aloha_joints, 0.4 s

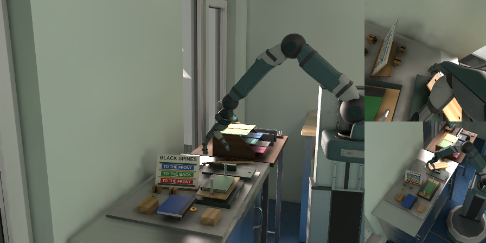R joints 104 40 99 22 22, -54 -552 140, 28 20 -94, -51 -80 -32, 96, tips 15 -25 116, 21 118 116, 4 119 117. Torso joints 792. Base. Camera 1608 -298 667, -95 -23 -22, -24 97 -2
[1.821, 0.698, 1.722, 0.382, 0.385, 1.00, 0.015, -0.025, 0.116, 0.021, 0.118, 0.116, 0.004, 0.119, 0.117, 0.792, 0.000, 0.000, 0.000]

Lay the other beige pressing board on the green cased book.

[1.823, 0.699, 1.720, 0.383, 0.383, 1.00, 0.015, -0.026, 0.116, 0.021, 0.118, 0.116, 0.004, 0.120, 0.117, 0.792, -0.006, 0.001, -0.193]
